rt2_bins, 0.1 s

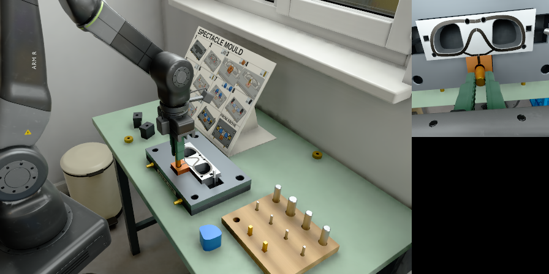R 384 -169 83, 0 -1 -100, -41 -91 0, 13. Camera -166 -630 611, 69 47 -56, 56 -83 0

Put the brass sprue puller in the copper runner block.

0 128 128 125 128 128 128 255
